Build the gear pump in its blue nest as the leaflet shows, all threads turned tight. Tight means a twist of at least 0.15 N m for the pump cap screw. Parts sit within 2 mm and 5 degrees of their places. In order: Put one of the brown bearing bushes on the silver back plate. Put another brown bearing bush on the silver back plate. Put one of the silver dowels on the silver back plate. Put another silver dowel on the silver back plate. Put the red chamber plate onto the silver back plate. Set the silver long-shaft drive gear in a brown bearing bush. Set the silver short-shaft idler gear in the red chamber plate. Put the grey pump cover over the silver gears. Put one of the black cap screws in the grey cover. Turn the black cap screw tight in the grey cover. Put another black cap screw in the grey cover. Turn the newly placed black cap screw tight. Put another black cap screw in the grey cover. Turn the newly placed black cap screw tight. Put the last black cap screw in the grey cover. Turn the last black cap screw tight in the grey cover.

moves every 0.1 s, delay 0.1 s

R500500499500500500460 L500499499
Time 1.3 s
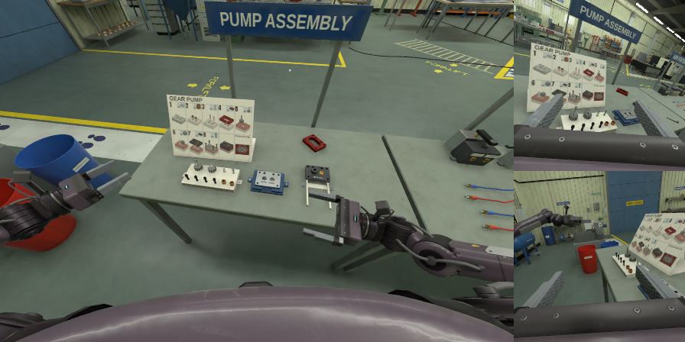C552 R534611305406507532533503594110e630544243 L400598334563507577576476439110e394604215

R495502499500500499460
R488504500499501498460
R477508502498502496500
R465514503497503493460
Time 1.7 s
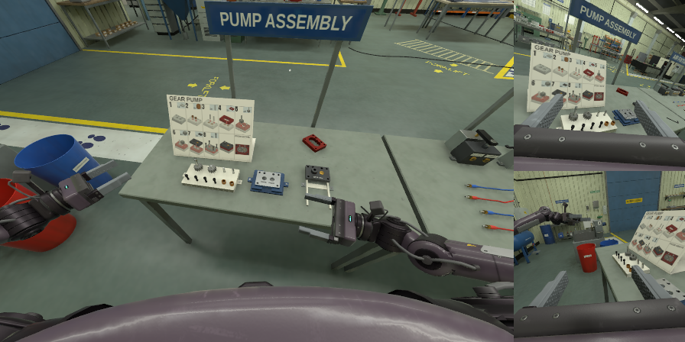C552 R528614306406511534534503594083e630548244 L400598334563507577576476440110e393604216

R457517504496503491460
R453518504496503490468
R451520504496504490500
R451520504496504490500
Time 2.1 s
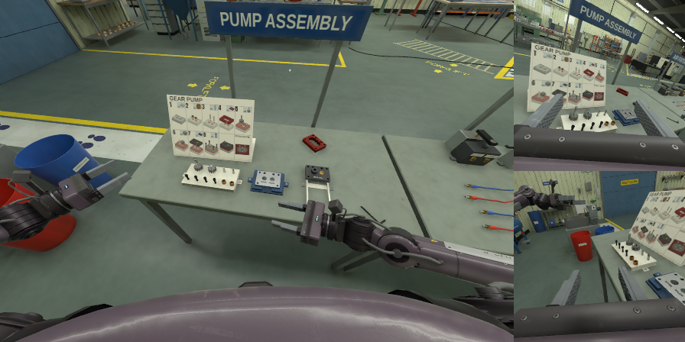C552 R508622308411525537539504592043e627570246 L400598334563507577576476440110e393604216

R451520504495504490500
R452520504495504490500
R452520504496504490500
R452520504496504490500
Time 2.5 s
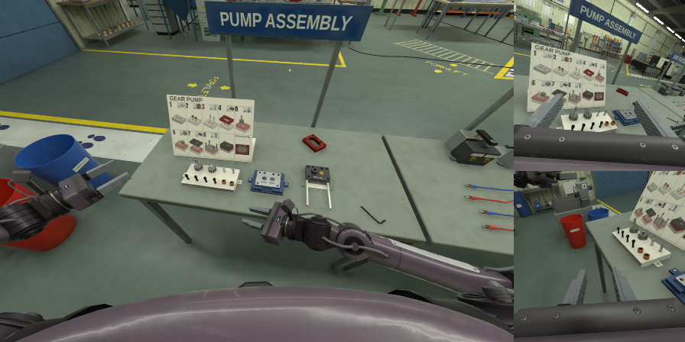C552 R489630310417539540545504589038e618590251 L400598334563507577576476440110e394604215

R452519504495504490500
R452519504495504490500
R452519503496504490500
R453519503496504490500
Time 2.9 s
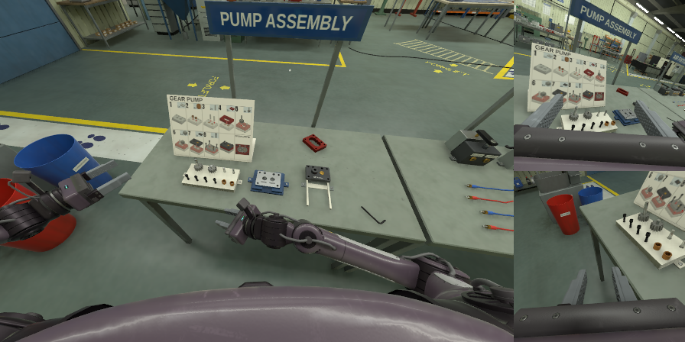C552 R464640313428555541551502586038e590613263 L400598334563507577576476440110e394604215

R455518503496503491500
R458517503496503492500
R466513502497503493500
R476508501498502495500
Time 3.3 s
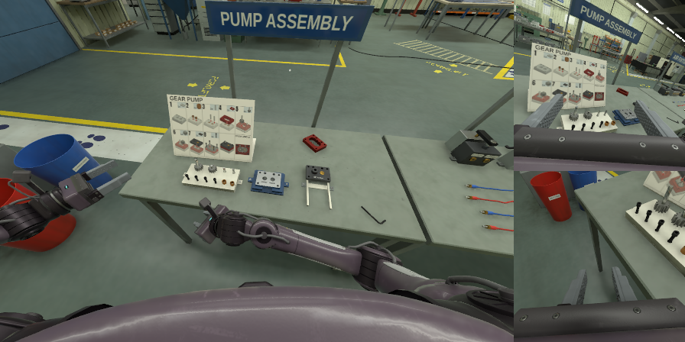C552 R446648315437566541555500583038e568618270 L400598334563507577576476440110e395604215

R488504500499501497500
R497501499
hold
hold
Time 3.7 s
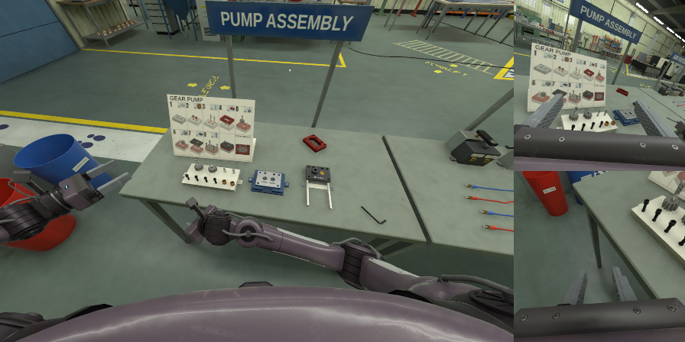C552 R442649315440568541556500583038e563618271 L401598334563507577576476440110e394604215

hold
hold
hold
R502499498
hold
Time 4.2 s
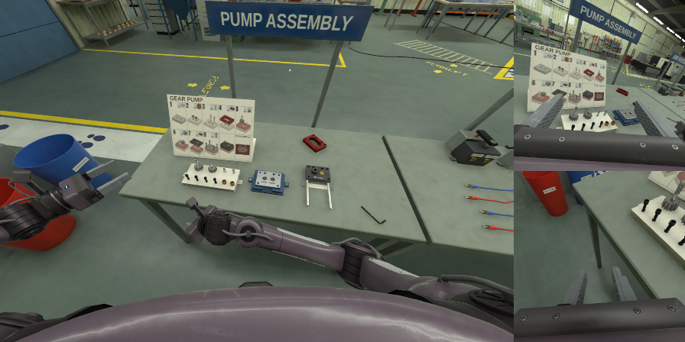C552 R443649315440568541556500583038e563618271 L401598334563507577576476440110e394604215

hold
hold
B501500499
B507499495
B518498486
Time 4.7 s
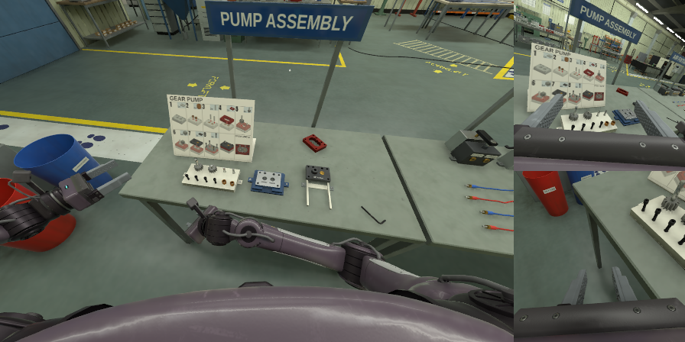C552 R443649315440568541556500583038e564618272 L401598334563507577576476439110e395604217

B530496477
B539494471
B545493467
B547493465
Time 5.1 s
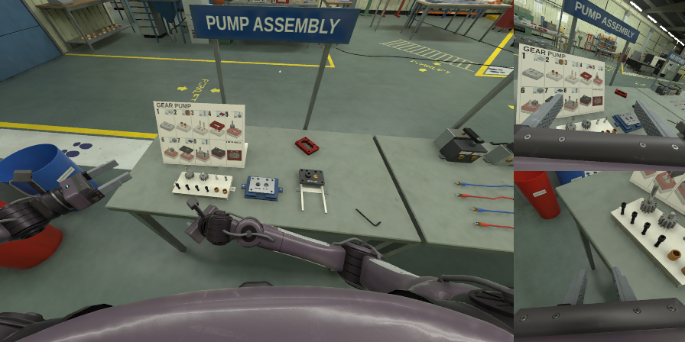C551 R443649316440568541556499583038e564618273 L401598334563507577576476439110e395604217

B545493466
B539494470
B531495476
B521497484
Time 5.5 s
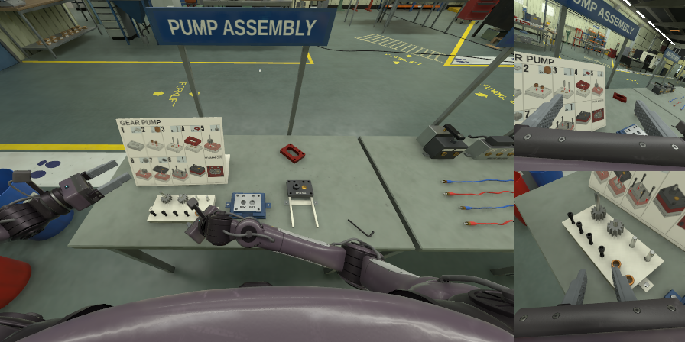C552 R443649314440568541556500583038e564618270 L401598333563507577576476440110e395604215

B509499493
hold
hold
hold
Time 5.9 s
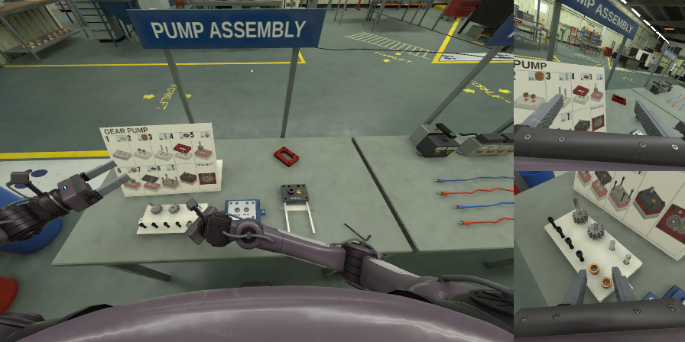C552 R442649314440568541556500583038e563618270 L400598333563507577576476439110e394604214

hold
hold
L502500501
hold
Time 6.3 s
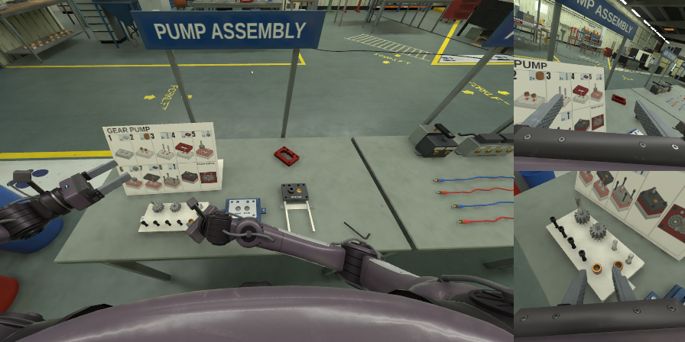C552 R443649315440568541556500583038e563618271 L401598334563507577576476440110e394604215

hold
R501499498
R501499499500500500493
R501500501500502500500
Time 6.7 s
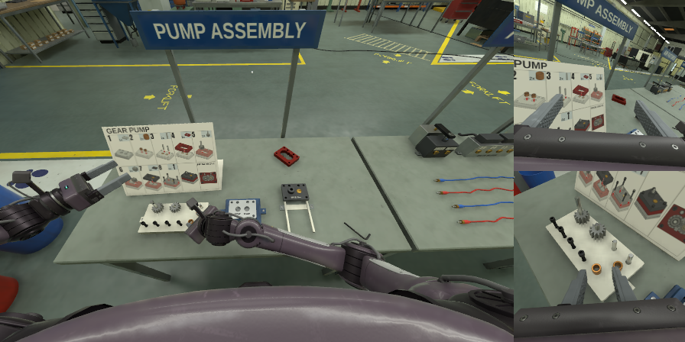C552 R443649315440568541556500583038e564618271 L401598334563507577576476439110e394604215

R501500503500505500500
R500499506500509500500
R499499509501513501500
R499500511501515501500
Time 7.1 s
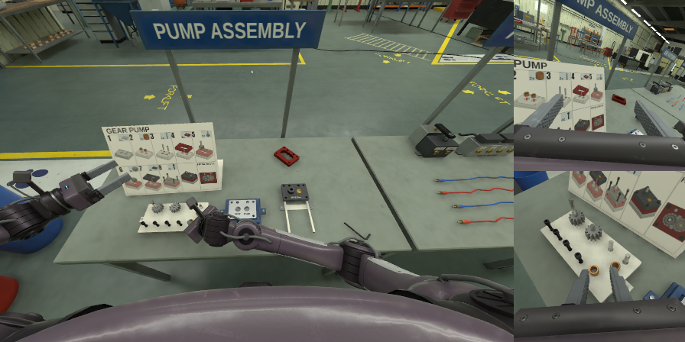C552 R442649317444568547564500577031e561617274 L401598334563507577576476440110e394604215

R500500512500517500500
R500501512500518500500
R500500511501517500500
R501500510501517500500
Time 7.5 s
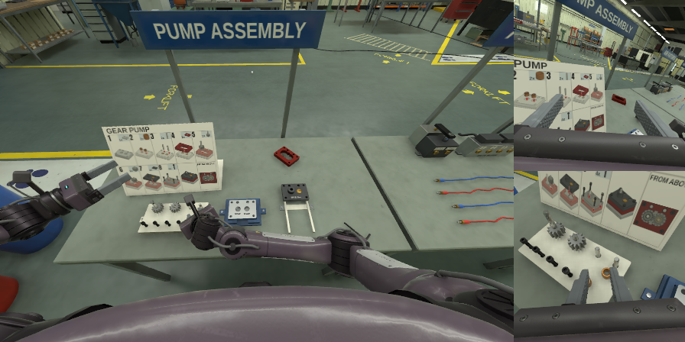C552 R442650323458568560582500558031e554614280 L401598334563507577576476440110e394604215

R501501509500516501500
R501505507500512500500
R501510505500507500500
R501514502500503500500e491503494
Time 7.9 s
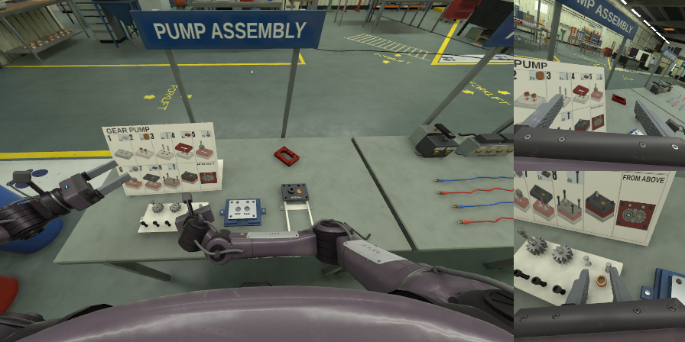C552 R442652327471568568592500540031e546611283 L401598334563507577576476440110e395604215

R501515499
R501510498
hold
hold
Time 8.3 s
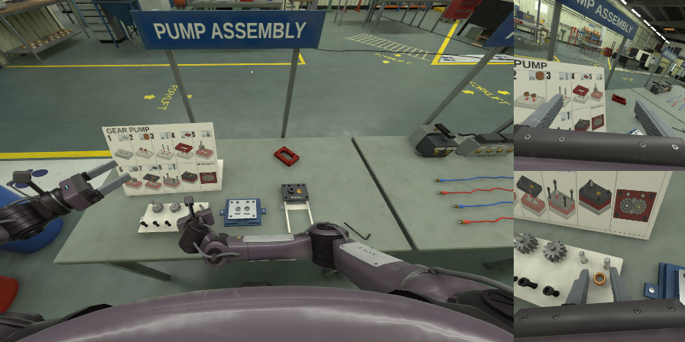C552 R442657328472568568592500538031e545612281 L401598334563507577576476440110e395604215

hold
R501499499500500500469
hold
hold
hold
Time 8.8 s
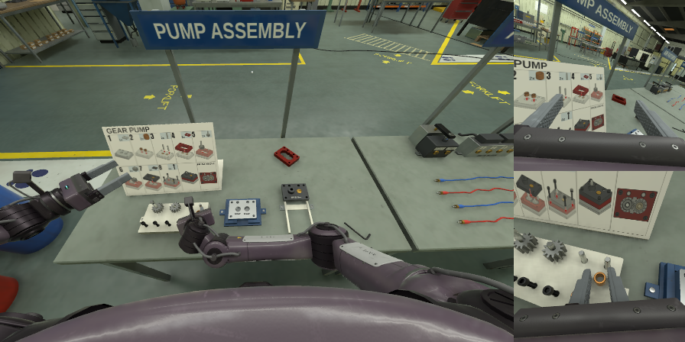C552 R442657327472568568592500538017e545612281 L401598334563507577576476440110e395604215

hold
hold
hold
hold
R501493499
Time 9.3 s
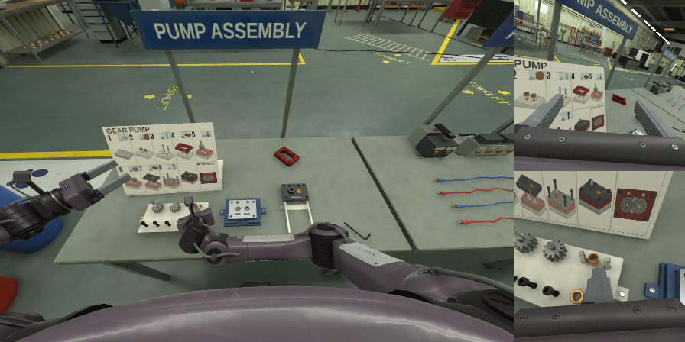C552 R442657327472568568592500538000e545612281 L401598334563507577576476440110e395604215

R500487497501500500538
R496482491
R491480485500501501500
R488487480
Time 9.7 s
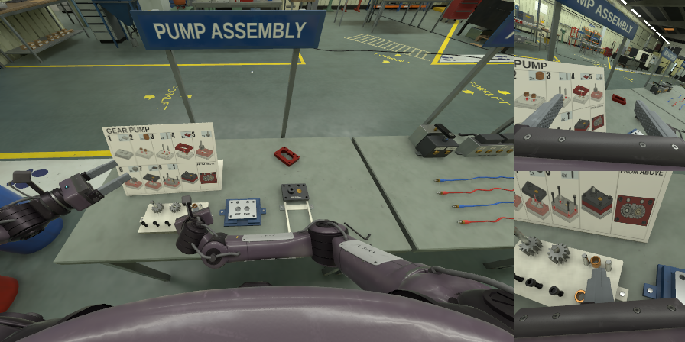C552 R440651325472567568592500538000e543610283 L401598333563507577576476440110e394604215

R488497480500501500500
R493506487
R498510495
R501507498
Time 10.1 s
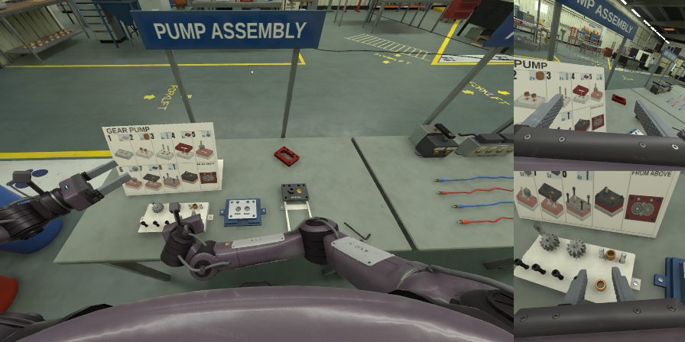C552 R436651319473567569593500537038e539609283 L401598334563507577576476440110e395604215

hold
hold
R501499499
R501500499500500500493
R501504499
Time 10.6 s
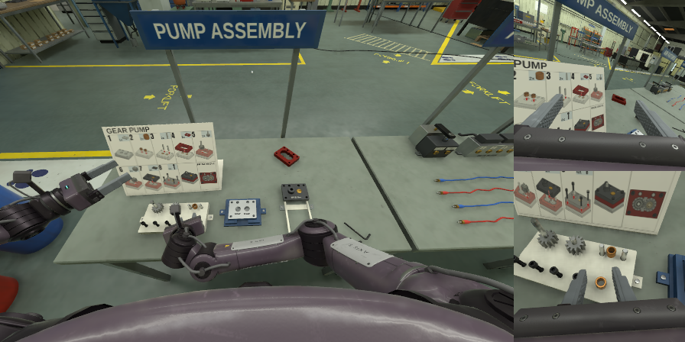C552 R436653319473567569593500537038e539609283 L401598334563507577576476440110e395604215

R502509500
R502511499
R501510499
R501505499
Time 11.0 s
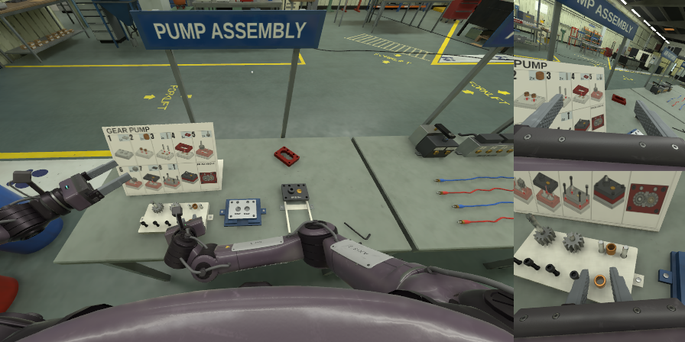C552 R436656319473568569593500537031e539610282 L401598334563507577576476440110e395604215

R501501499
hold
R501499499500500500469
hold
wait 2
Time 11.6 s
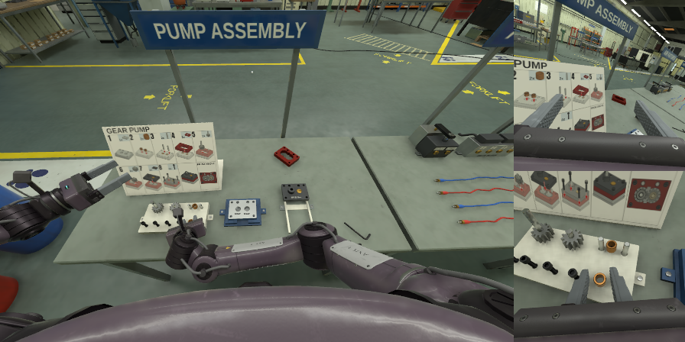C552 R436658319473568569593500537031e539610281 L401598334563507577576476440110e395604215

hold
hold
hold
hold
R503492500
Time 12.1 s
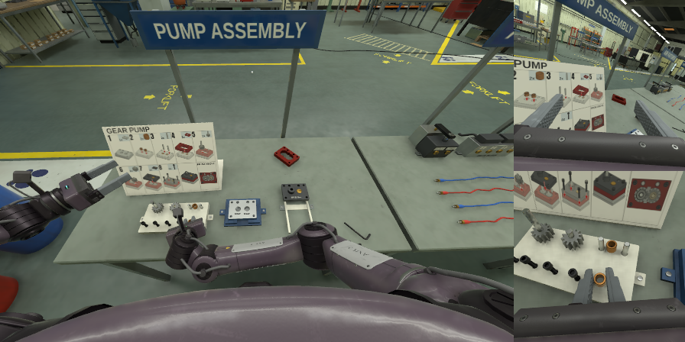C552 R436658319473568568593500537018e539610281 L401598334563507577576476440110e395604215

R508485501
R522483505500499500500e520500507
R536484509e534501508
R546488511500499500500e544501506
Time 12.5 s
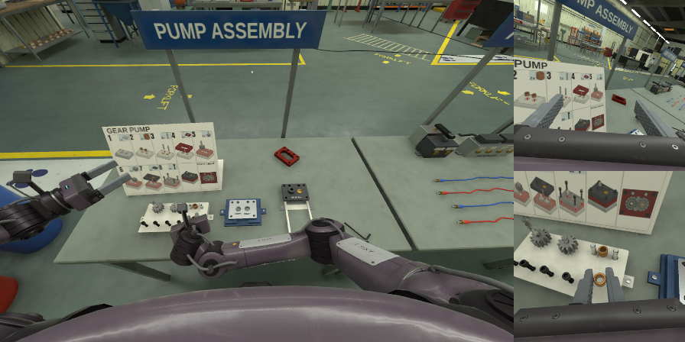C552 R442652320472568568593500538018e544610284 L401598334563507577576476439110e395604215

R550492512500498500500e549500501
R552495512e552500495
R552495512501499500500e551500489
R551495512501498500500e551501482
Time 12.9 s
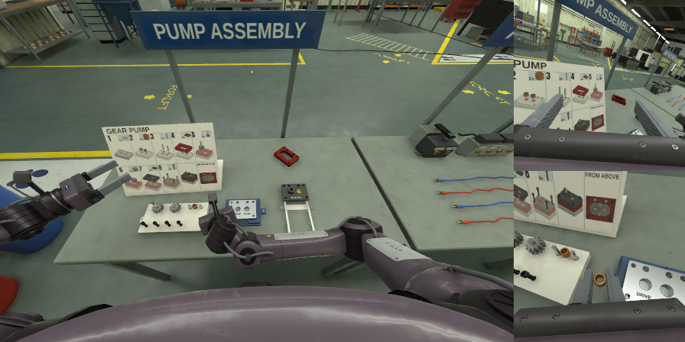C552 R467649326470568567592500540018e571610282 L401598333563507577576476439110e394604215

R550496512e549500475
R547501511500499500500e543498472
R541507510500499500500
R525513506
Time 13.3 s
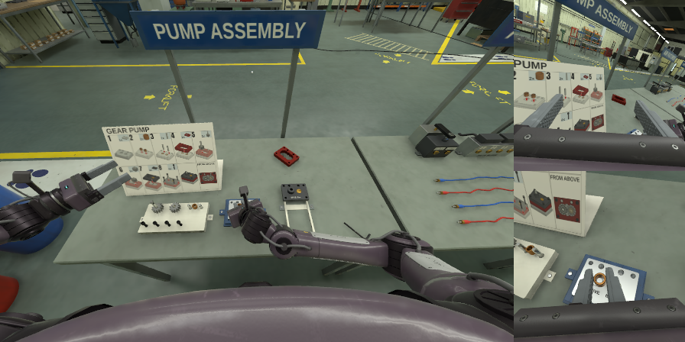C552 R487649332469568567591500542018e590609271 L400598334563507577576476439110e394604215

R510515502
R502510500
hold
hold
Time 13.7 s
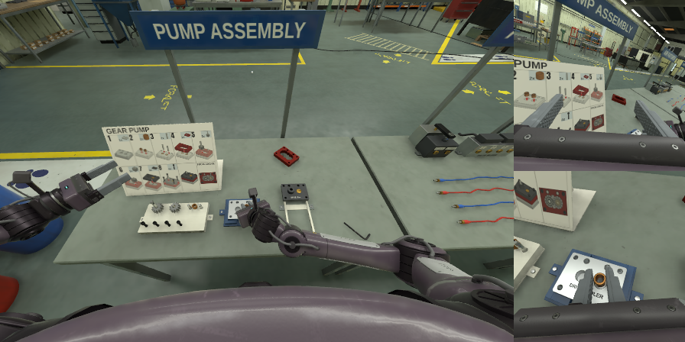C552 R489654332469568567591500542018e592609270 L400598334563507577576476440110e394604215

hold
hold
hold
R501504499
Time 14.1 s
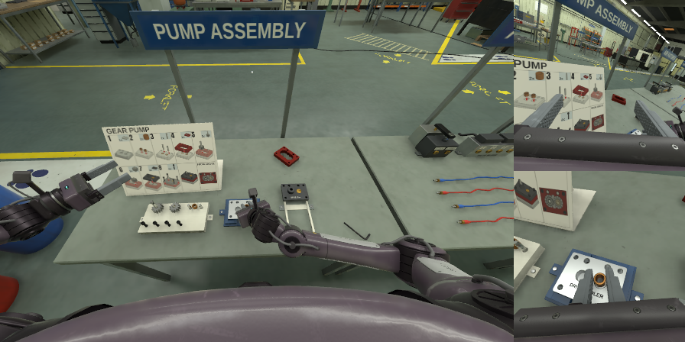C552 R489654332469568567591500542018e592609270 L400598334563507577576476440110e394604215

R501508498
R501509498500500501500
R501507499
R501505499
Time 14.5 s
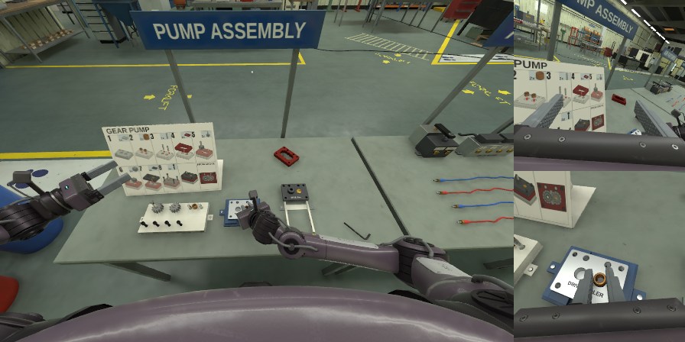C552 R489657332468567567591501542018e592609270 L400598334563507577576476440110e394604215

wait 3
R501499499500500500510
R501499499500500500508
hold
hold
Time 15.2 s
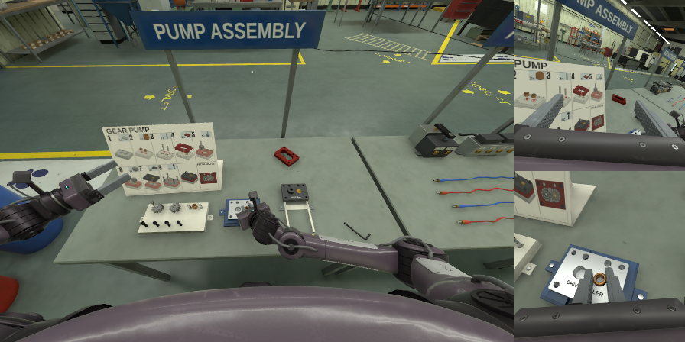C552 R489658332468568567591501542019e592609270 L400598334563507577576476440110e394604215

hold
hold
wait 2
R499492499
R495485500500499500511
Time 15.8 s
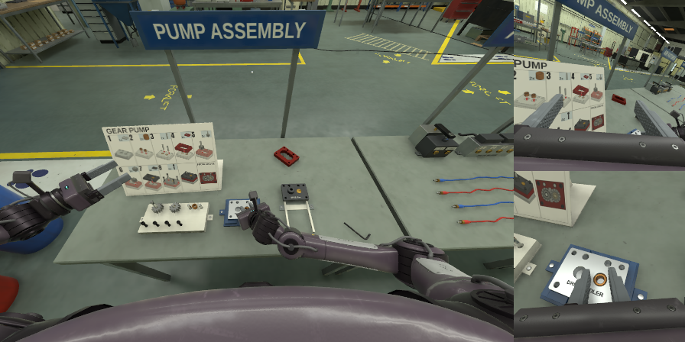C552 R489657332468568567591501542026e592609270 L400598334563507577576476440110e394604215

R487484500500494500500
R480487500501489500500
R475490500501485501500
R472493501500482501500e487508499
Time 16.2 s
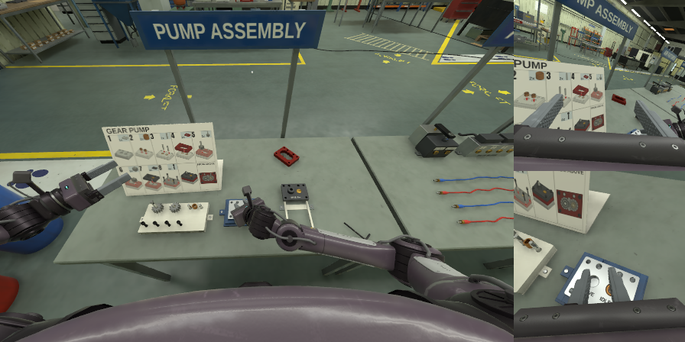C552 R482651333461567563585500553033e590610270 L400598334563507577576476440110e394604215

R470495500500481500500e483508503
R468496499500481500500
R467496500500481501500
R467496500500481501500
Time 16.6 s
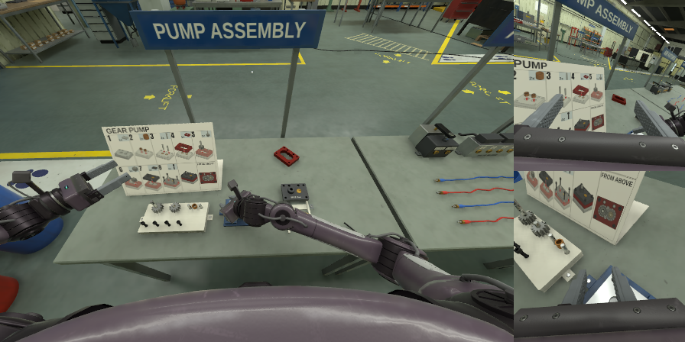C552 R466649334443567548564500577037e581612274 L400598334563507577576476440110e394604215

R468496499500481500500
R468495499500481500500
R469495499500481501500
R469496499500481501500
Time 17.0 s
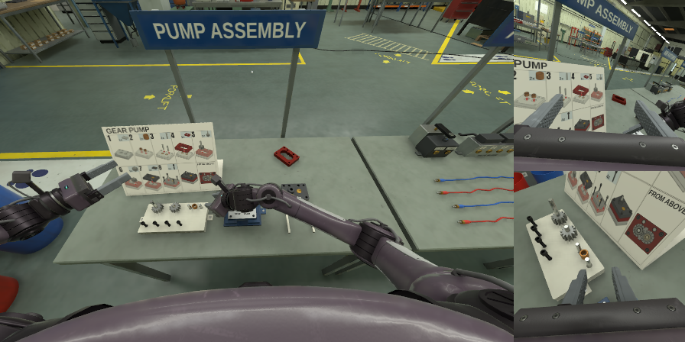C552 R453648334432567532543500590037e573611281 L400598333563507577576476440110e394604215

R470497499500481500500e468489520
R472498499501482500500
R476501499501484500500
R481505499500487500500
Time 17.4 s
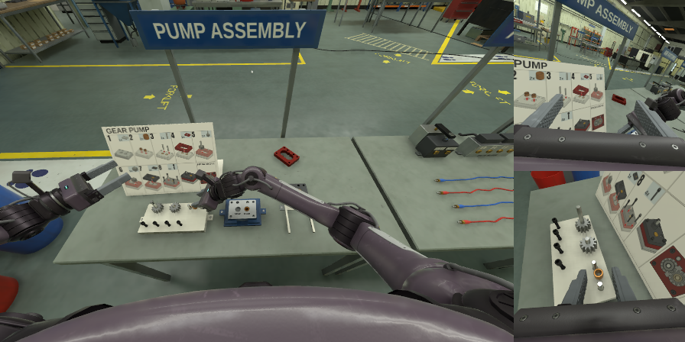C552 R439648334426566510513500599037e557604291 L401598333563507577576476440110e395604215

R488510499500492500500
R494513499
R499509499
hold
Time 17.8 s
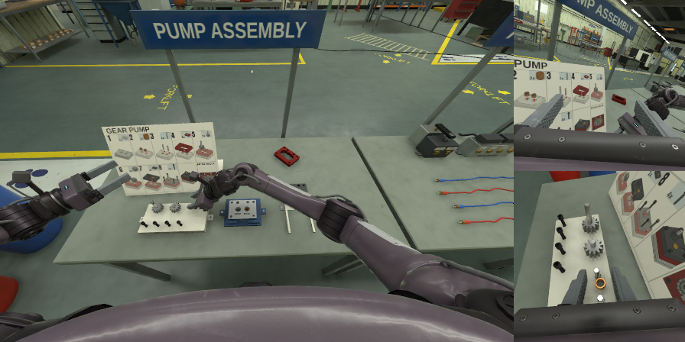C552 R435653334425567504506500600037e552603293 L401598333563507577576476440110e395604215

hold
hold
R501504499500500501493
R501509499
R501511499
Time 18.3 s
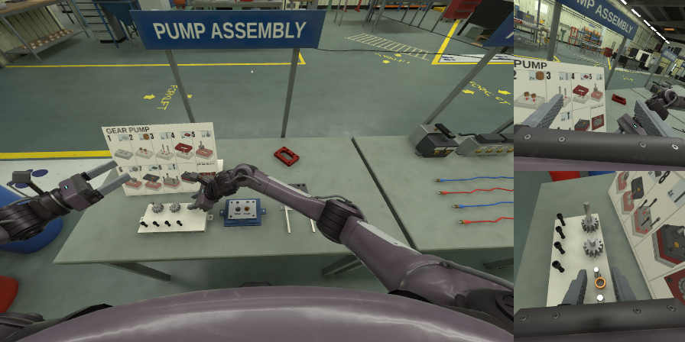C552 R435654334425566504506500600037e552603292 L401598333563507577576476440110e395604215

R501509499
R501506498
R502502499
hold
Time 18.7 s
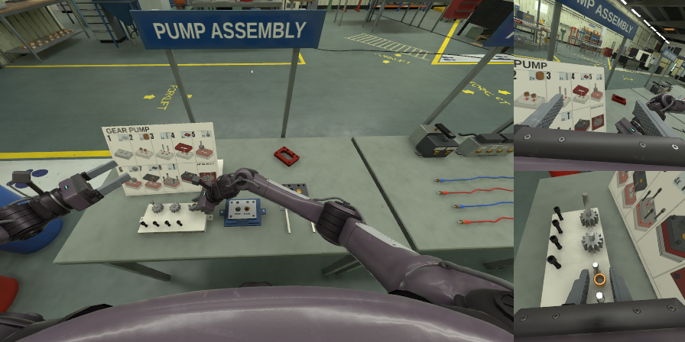C552 R435658334425566504506500600030e551604292 L401598333563507577576476440110e395604215

R502499499500501500469
R501498499
hold
hold
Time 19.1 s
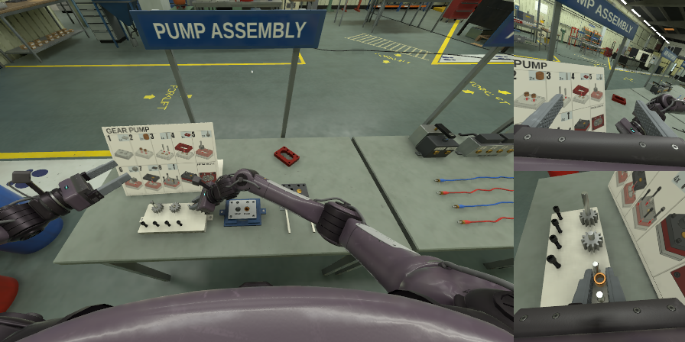C552 R435658334425566505507500600018e552604292 L401598333563507577576476440110e395604215

hold
hold
R501491499
R502482499
R510473498
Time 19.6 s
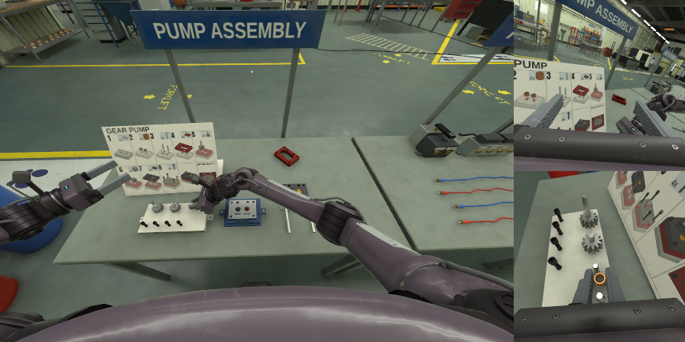C552 R435654334425566505507500600018e553603292 L401598333563507577576476440110e395604215

R519469497500502500500e518500500
R523477498500509500500
R524489498500515500500
R526496498500518500500
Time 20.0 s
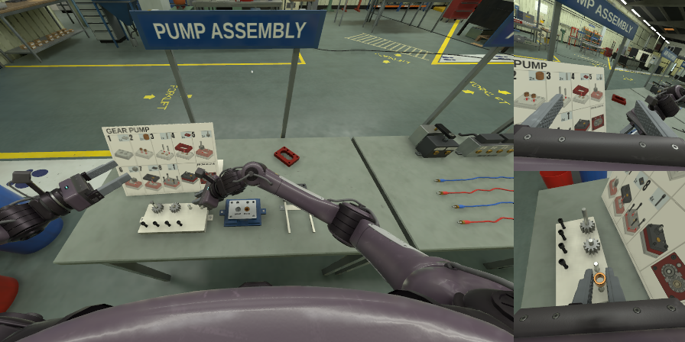C552 R444645333426566515519500598018e563606289 L401598333563507577576476439110e394604215

R529499499500519500500
R532501499500519500500
R535501498500519500500
R536501497500518500500e526508477
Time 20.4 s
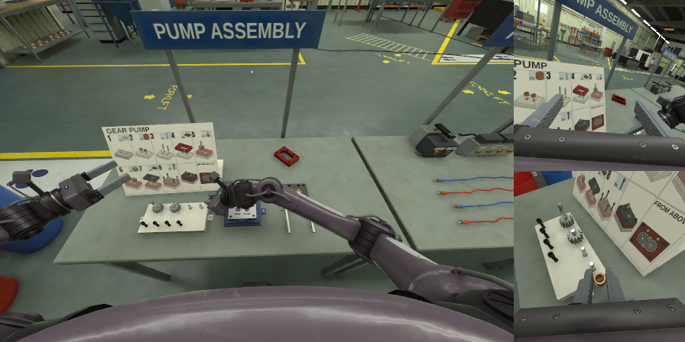C552 R457645333434566535547500588018e576610280 L401598333563507577576476439110e394604215

R536502497500518500500
R535503498500519500500
R533504498500519500500
R529508498501516500500
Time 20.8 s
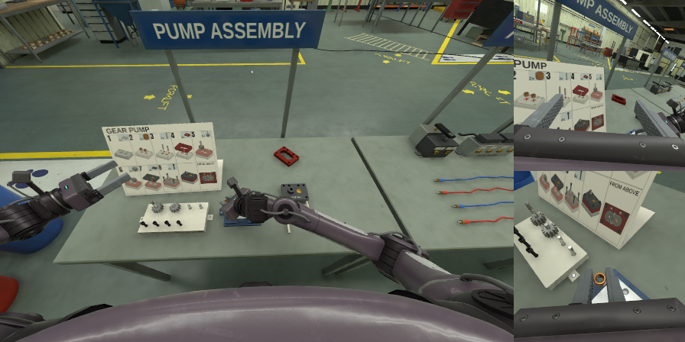C552 R472646332446567552570501572018e586611271 L400598333563507577576476439110e394604215

R525511498501512500500
R517515498500507500500
R508516499
R502510499
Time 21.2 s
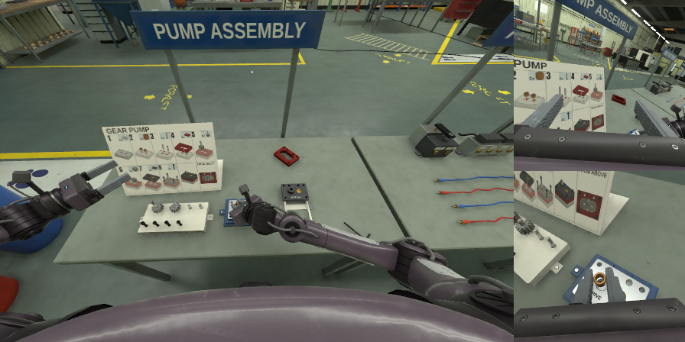C552 R480653332453566558578500563018e590610269 L400598334563507577576476439110e394604215

hold
R501499499
hold
hold
hold
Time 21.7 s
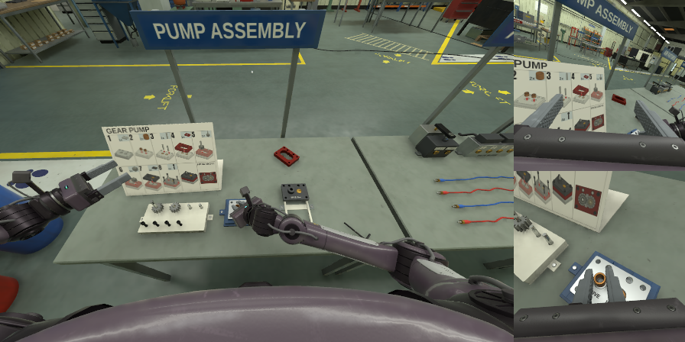C552 R480653332453566558578500563018e591610269 L400598334563507577576476440110e394604215

R501504499
R501508499501500501500
R501509499
R501508499
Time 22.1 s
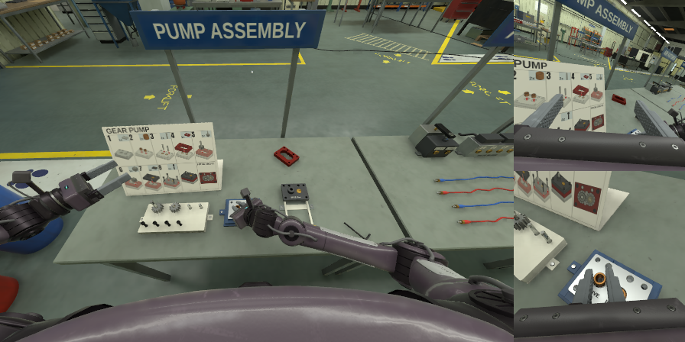C552 R480656332452566558578500563018e591610268 L400598334563507577576476440110e394604215

hold
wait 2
R501500499500500500510
R501500499500500500509
hold
